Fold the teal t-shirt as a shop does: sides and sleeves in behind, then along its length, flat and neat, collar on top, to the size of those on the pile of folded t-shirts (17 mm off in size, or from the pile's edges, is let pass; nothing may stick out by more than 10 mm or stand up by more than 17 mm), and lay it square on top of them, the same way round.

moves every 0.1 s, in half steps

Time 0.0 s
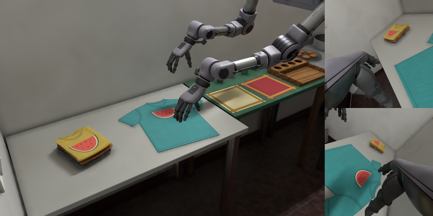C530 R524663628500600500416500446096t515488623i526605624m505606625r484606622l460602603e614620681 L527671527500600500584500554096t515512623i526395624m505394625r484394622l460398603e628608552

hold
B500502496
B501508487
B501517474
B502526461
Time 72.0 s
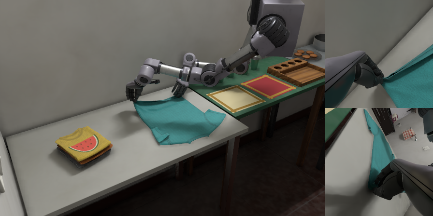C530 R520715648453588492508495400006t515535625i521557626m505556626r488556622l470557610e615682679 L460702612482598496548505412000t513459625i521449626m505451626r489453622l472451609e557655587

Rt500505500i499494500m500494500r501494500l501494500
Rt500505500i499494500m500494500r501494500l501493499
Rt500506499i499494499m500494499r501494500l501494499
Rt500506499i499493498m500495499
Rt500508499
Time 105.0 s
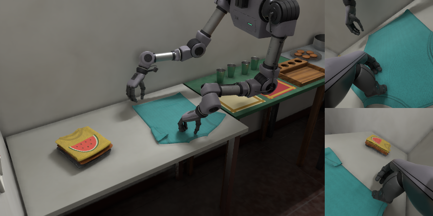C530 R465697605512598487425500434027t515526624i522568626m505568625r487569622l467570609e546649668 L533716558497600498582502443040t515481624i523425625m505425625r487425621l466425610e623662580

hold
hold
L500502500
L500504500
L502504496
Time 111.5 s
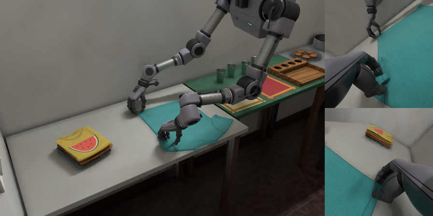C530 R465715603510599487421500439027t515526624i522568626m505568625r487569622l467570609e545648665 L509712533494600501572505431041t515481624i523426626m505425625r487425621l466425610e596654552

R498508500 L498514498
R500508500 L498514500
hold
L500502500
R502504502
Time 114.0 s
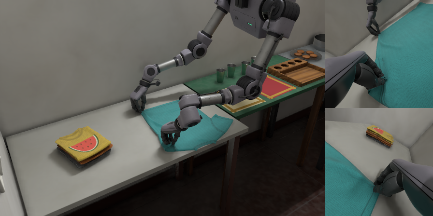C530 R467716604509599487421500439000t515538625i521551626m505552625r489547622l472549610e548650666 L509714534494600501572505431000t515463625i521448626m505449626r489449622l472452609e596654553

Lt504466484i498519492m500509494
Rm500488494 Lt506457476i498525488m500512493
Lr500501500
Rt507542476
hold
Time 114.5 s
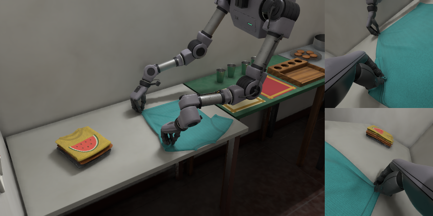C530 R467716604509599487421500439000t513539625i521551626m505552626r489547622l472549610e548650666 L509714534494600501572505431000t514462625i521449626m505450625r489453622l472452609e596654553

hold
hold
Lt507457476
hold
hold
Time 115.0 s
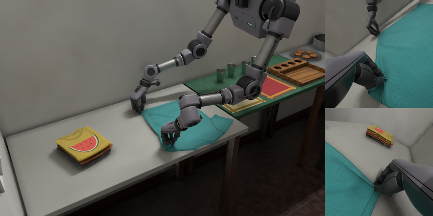C530 R467716604509599487421500439000t513540625i521551626m505552626r489547622l472549610e548650666 L509714534494600501572505431000t514462625i521449626m505450625r489453622l472452609e596654553

hold
hold
hold
hold
hold
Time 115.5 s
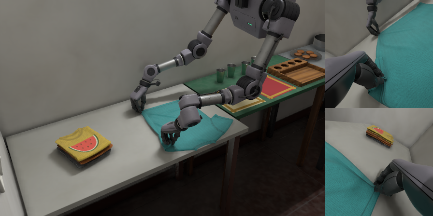C530 R467716604509599487421500439000t513540625i521551626m505552625r489547622l472549610e548650666 L509714534494600501572505431000t514462625i521449626m505450625r489453622l472452609e596654553

hold
hold
R502502502 L498494498
R502498502500500500500 L496486496
R500494500500500502500 L492478495502500500500
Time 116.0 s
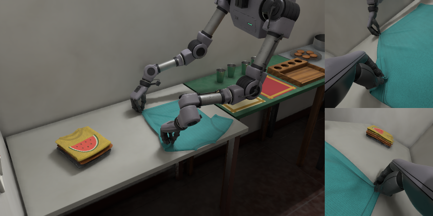C530 R467715605509599487421499439000t513540625i521551626m505552626r489547622l472549610e548650667 L509712533494600501572505431000t514462625i521449626m505450625r489453622l472452609e596654553

R500490500498500502500t507539479i498477489m500488494 L492476495
R500488500t506532485i498481492m500490496 L492474495502500498500
R500488500498500502500t504524490i499486494m500493497 L492472495
R500488500t504523491i499487495 L492470495502500498500
R500488500498500502500 L496468494502500498500
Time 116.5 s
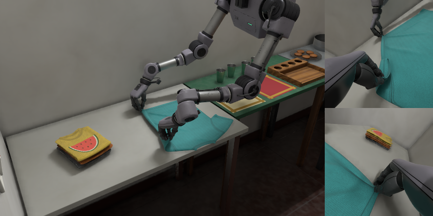C530 R467712604507599486421497439000t513539625i521551626m505552626r489547622l472549610e549651667 L507705532496600503572505431000t514461625i521449626m505450625r489453622l472452609e594652551

R500486500498500502500 L498466496504498498500
R502486502498500504500 L500464500504498496500
R504486502496500504500 L502460500504496496500
R506488504496500504500 L504456498504494496500
R508488505496500504500 L506456498504494496500
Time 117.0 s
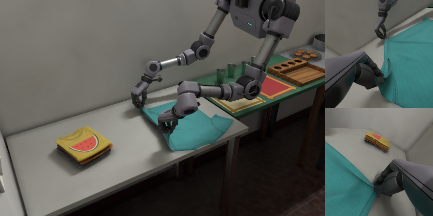C530 R468709605504599483421493439000t513539625i521551626m505552626r489547622l472549610e552653669 L507695531498600506575505434000t514461625i521449626m505450625r489453622l472452609e594652549

R510486505496500504500 L506458500504496496500
R512488507496500504500 L508466501504496498500
R512490507496500504500 L510472501504496498500
R513492509494500506500 L514476503504496496500
R513492509493500509500 L516480507504496496500
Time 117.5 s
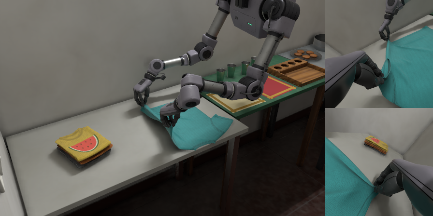C530 R471706607499598479421486440000t513539625i521551626m505552626r489547622l472549610e558656672 L510686532501600509577505437000t514461625i521449626m505450625r489453622l472452609e596652547

R515492509495500508500 L519484509
R517494509495500508500 L525486510502498498500
R517494509495500508500 L525488510502498498500
R517496511494500506500 L525490512
R515496509494500506500 L523494513502498500500
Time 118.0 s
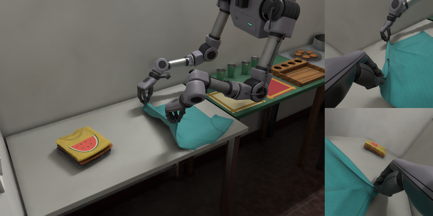C530 R475704609492596475423478441000t513539625i521551626m505552626r489547622l472549610e565659676 L516683535502599510579505438000t514461625i521449626m505450625r489453622l472452609e602654548

R512498507 L521496511
R508498503498500502500 L512498505502498498500
hold
hold
hold
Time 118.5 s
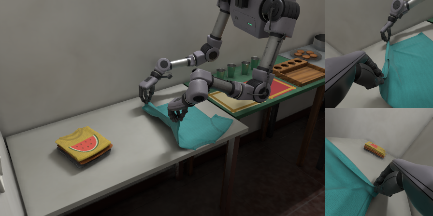C530 R476703610491596473423476441000t513539625i521551626m505552626r489547622l472549610e567659677 L518683536503599511579505439000t514461625i521448626m505450625r489453622l472452609e605655548

hold
hold
L500500500
hold
hold
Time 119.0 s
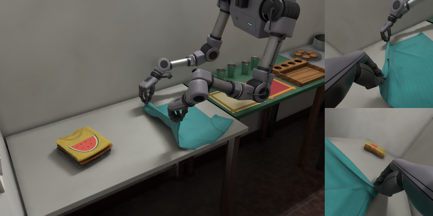C530 R476704610491596473423476441000t513539625i521551626m505552626r489547622l472549610e567659677 L518683536503599511579505439000t514461625i521448626m505450625r489453622l472452609e604655548

hold
hold
hold
hold
hold
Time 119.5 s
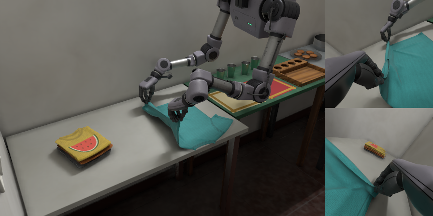C530 R476704610491596473423476441000t513539625i521551626m505552626r489547622l472549610e567659677 L518683536503599512579505439000t514461625i521448626m505450625r489453622l472452609e605655548

hold
hold
hold
hold
hold
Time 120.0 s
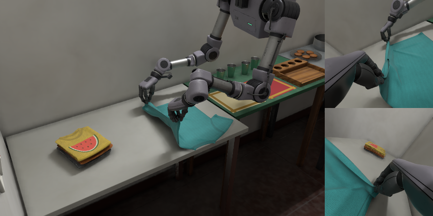C530 R476704610491596473423476441000t513539625i521551626m505552626r489547622l472549610e567659677 L518683536503599512579505439000t514461625i521448626m505450625r489453622l472452609e605655548

hold
hold
hold
hold
hold
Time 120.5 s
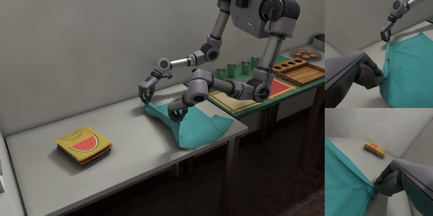C530 R476704610491596473423476441000t513539625i521551626m505552626r489547622l472549610e567659677 L518683536503599512579505439000t514461625i521448626m505450625r489453622l472452609e605655548

hold
hold
hold
hold
hold
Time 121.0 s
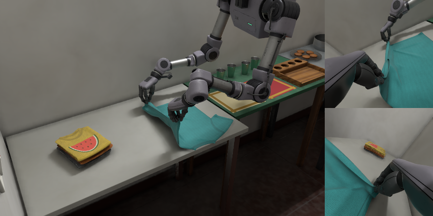C530 R476704610491596473423476441000t513539625i521551626m505552626r489547622l472549610e567659677 L518683536503599512579505439000t514461625i521448626m505450625r489453622l472452609e605655548

hold
hold
hold
hold
hold
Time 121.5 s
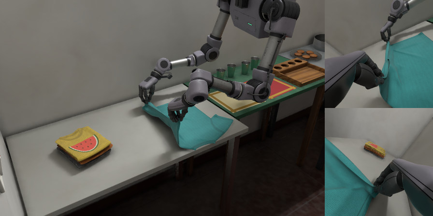C530 R476704610491596473423476441000t513539625i521551626m505552626r489547622l472549610e567659677 L518683536503599512579505439000t514461625i521448626m505450625r489453622l472452609e605655548

hold
hold
hold
hold
hold
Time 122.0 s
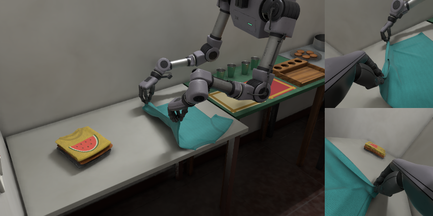C530 R476704610491596473423476441000t513539625i521551626m505552626r489547622l472549610e567659677 L518683536503599512579505439000t514461625i521448626m505450625r489453622l472452609e605655548

hold
hold
hold
hold
hold
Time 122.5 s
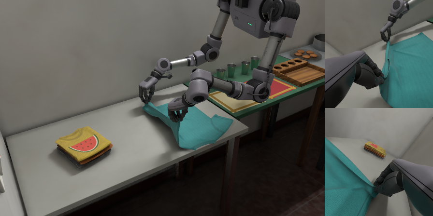C530 R476704610491596473423476441000t513539625i521551626m505552626r489547622l472549610e567659677 L518683536503599512579505439000t514461625i521448626m505450625r489453622l472452609e605655548

hold
hold
hold
hold
hold
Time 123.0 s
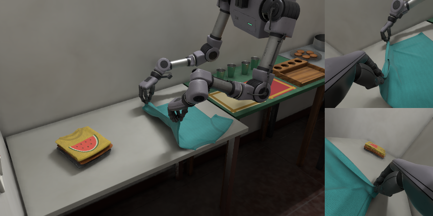C530 R476704610491596473423476441000t513539625i521551626m505552626r489547622l472549610e567659677 L518683536503599512579505439000t514461625i521448626m505450625r489453622l472452609e605655548

hold
hold
hold
hold
hold
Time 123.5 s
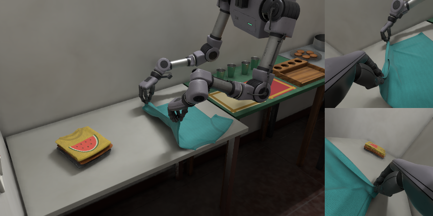C530 R476704610491596473423476441000t513539625i521551626m505552626r489547622l472549610e567659677 L518683536503599512579505439000t514461625i521448626m505450625r489453622l472452609e605655548

Li498526487
hold
R500500502498500502500 L504500502
R504500504 L512502507
R508502505496500504500 L521504511498498502500
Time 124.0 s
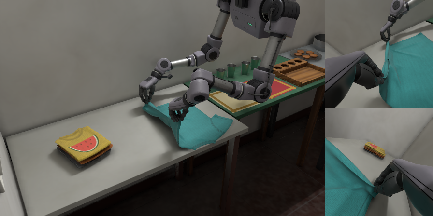C530 R476703610490596472423475441000t513539625i521551626m505552626r489547622l472549610e568660678 L520683537502599511579505439000t514461625i521448626m505450625r489453622l472452609e606656548

R508502505496500504500 L525506512
R508504505496500506500 L527508514498498502500
R508502503496500506500 L527508516
R510504505496500506500 L529510516498498500500
R510506505494500506500 L531512518498496500500
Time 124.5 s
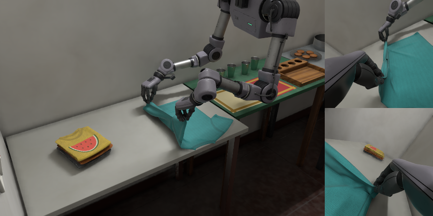C530 R479704611485594469425469442000t513539625i521551626m505552626r489547622l472549610e572661679 L527685541501600509580505441000t514461625i521448626m505450625r489453622l472452609e614658551

R510506505494500506500 L533516520498496502500
R510504505494500506500 L533518520496496504500
R510506505494500506500 L533520520492498505500
R508506505494500506500 L533522522492498505500
R511508507494500506500 L535526522490496507500
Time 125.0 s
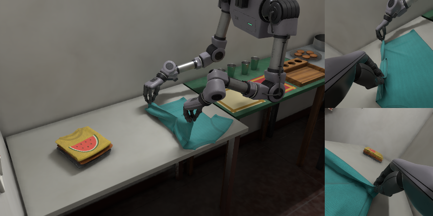C530 R481705612480591464427461444000t513539625i521551626m505552626r489547622l472549610e577661680 L535690546496600504582505443000t514461625i521448626m505450625r489453622l472452609e625661559

R510508505494500506500 L535530520490496507500
R510510505496500506500 L531532520490496505500
R508510503497500508500 L527532518490496505500
R506510506496500506500 L525532516490498507500
R506510504496500504500 L525530514492498505500
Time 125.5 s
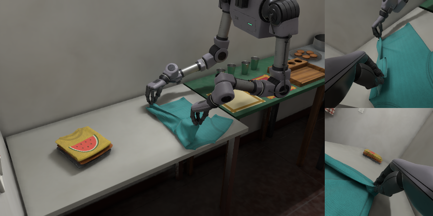C530 R483708614475588461429455445000t513539625i521551626m505552626r489547622l472549610e581662680 L543698550491599496583505445000t514461625i521448626m505450625r489453622l472452609e636662571

R504510502496502504500 L521530513494496504500
R504510502496502504500 L517530513494496504500
R506512504496500504500 L517530511492498505500
R504512504498500504500 L515528509494498504500
R502510502498500504500 L512526507494498502500
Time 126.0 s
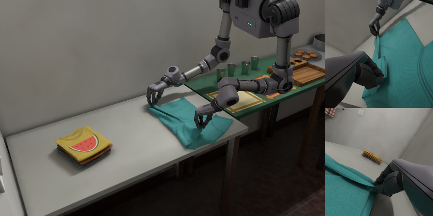C530 R484710614471586458431451447000t513539625i521551626m505552626r489547622l472549610e583662679 L547706553487599490584506447000t514461625i521448626m505450625r489453622l472452609e642661579

R502506500498500504500 L510524505494498502500
R502506502 L506518506496498502500
hold
hold
hold
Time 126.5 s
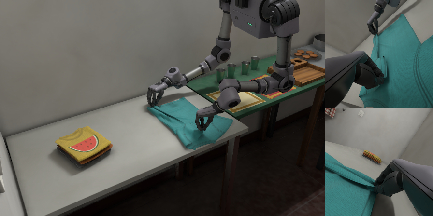C530 R484711614470586458431450447000t513539625i521551626m505552626r489547622l472549610e584662678 L548709554486598488585505447000t514461625i521448626m505450625r489453622l472452609e644661582

hold
L498500502
R500500498500500498500 L494500504
R498500498502500496500 L492502505
R498500498504500496500 L492504505
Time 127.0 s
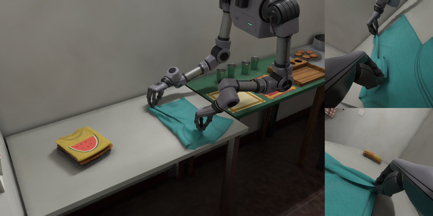C530 R484711614472586458430452447000t513539625i521551626m505552626r489547622l472549610e584662678 L547709554486598488585505447000t514461625i521448626m505450625r489453622l472452609e643661583

R500502498504500496500 L492504503
R502504498504500496500 L494504502
R500502500504500496500 L496504502
R500502500502500496500 L498506502
R500504502502500496500 L498508502
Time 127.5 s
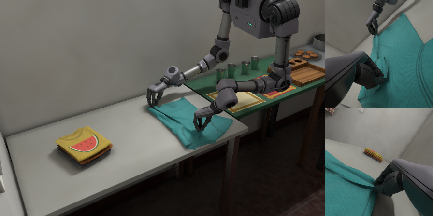C530 R484712614475588461429456446000t513539625i521551626m505552626r489547622l472549610e582662679 L546710555486598488585505447000t514461625i521448626m505450625r489453622l472452609e641661584

R502504500502500496500 L500510500
R502504500 L500510500
R502502500502500498500 L500510500
R502504502502500498500 L500508500
R500502502502500498500 L500508500
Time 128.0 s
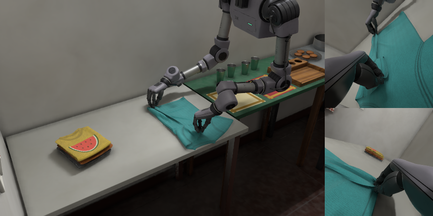C530 R485713614477590462428458445000t513539625i521551626m505552626r489547622l472549610e582662679 L546713555486598488585505447000t514461625i521448626m505450625r489453622l472452609e641661584

hold
R500500500
hold
hold
hold
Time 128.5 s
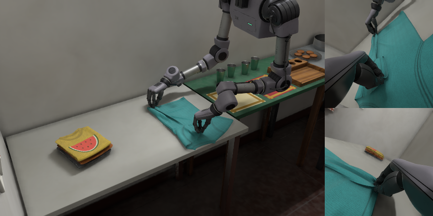C530 R485713614477590463428459445000t513539625i521551626m505552626r489547622l472549610e582662680 L546713555486598488585505447000t514461625i521448626m505450625r489453622l472452609e641661584

hold
hold
hold
R502498500t503514496i500496499m500501500r499508502l498507502 Lt505469486i499515494m500503498r499492502l498492502
Rt502484503i502524504m500526504r497530505l494530502 Lt501505501i502484503m500476504r497470505l494472503
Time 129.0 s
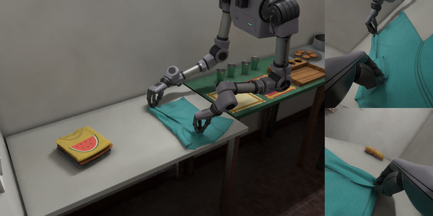C530 R485713614477590463428459445000t513539625i521551626m505554627r489552623l471553611e582662680 L546713555486598488585505447000t514461625i521447626m505448626r489449623l471447610e641661584

R502496502t502456500i504543502m500545502r495551502l490545496 Lt501542500i504457501m500451501r495449502l490455498
Rt502449497i504547499m500544499r496548498l492538494 Lt501552499i505452499m500448499r496452498l492460494
Rt500460494m500527496l495521494 Lt500545497m500466496l495475492
R506508504t499468492i502518495m500514496r499512496l498511495 L502500502t500520496i502483496m500487497r499487496l497488494
R510510503t498473492l499507497
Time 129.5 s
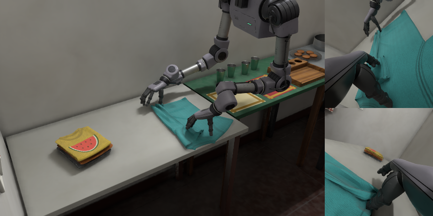C530 R484711614477590462427459445091t517496625i525600626m505604626r484605622l461598605e582662680 L545713555486598488585505447096t515511623i526396625m505394625r484394622l461402605e641661584

Rt498475492i501507498
R510512503t497480492r500501500 Ll499496498
Rt497485493
R510510505t497490495 L504500502
R510508503500498502500t497495497
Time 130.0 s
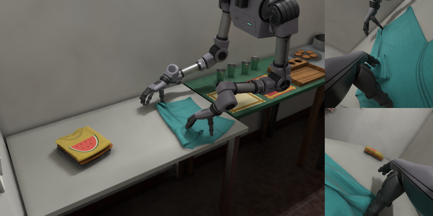C530 R485711615478590463427460445096t516478619i526606624m505606625r484606622l460602603e582662681 L545713555486598488585505447096t515512623i526395624m505393625r484393622l460398603e641661584

Rt497498499
R508506501t497500500
Rt497502501 L502498500
R506504502t498504501
R506502502t498505502
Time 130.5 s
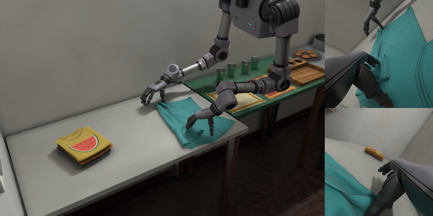C530 R486711615478591464427460444096t515480620i526606624m505606625r484606622l460602603e582662681 L546713555486598488585505447096t515512623i526395624m505393625r484393622l460398603e641661584

R504502502t498506502
Rt498508503
R502498500t499508503 L500498500
R502496500t500508502 L500496500
R502494500t500506502 L500494500
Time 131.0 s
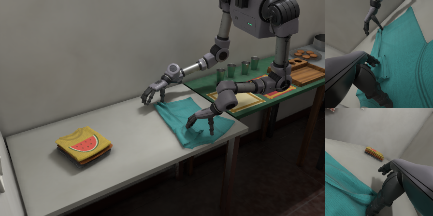C530 R486710615478590463428460444096t514490623i526606624m505606625r484606622l460602603e583662682 L546712555487598488585505447096t515512623i526395624m505393625r484393622l460398603e641661584

R500492500t501501500 L500494500
R500490500t501498500 L500492500
R502490500t501497499 L500492500
R502488500 L500490500
R500488502t501499500 L500490500
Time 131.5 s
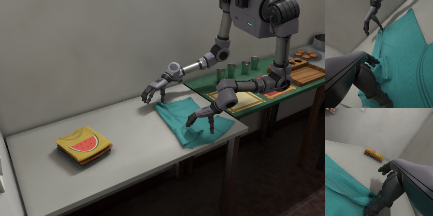C530 R486707615477590463428459444096t515488623i526606624m505606625r484606622l460602603e583662683 L546710555486598488585505447096t515512623i526395624m505393625r484393622l460398603e641661584

R500486502 L500490500
R502488502 L500488500
R502486500 L500486500
R500486500 L500486500
R500486500 L500486500
